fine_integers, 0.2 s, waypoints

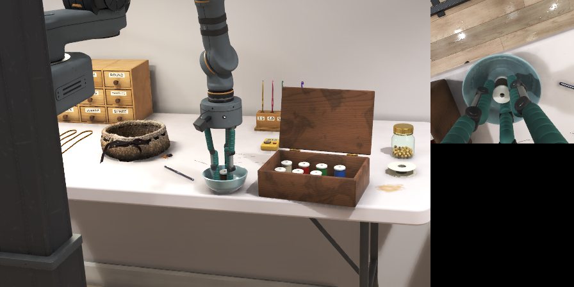R 521 -224 34, 0 0 -100, -41 91 0, 26. Base. Camera -1092 -744 679, 90 30 -31, 30 -95 -5
52051,-22417,3408,6498,-30686,-5,2573,0,0,0

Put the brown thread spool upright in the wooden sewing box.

51981,-22501,8577,6492,-30699,6,2189,0,0,0
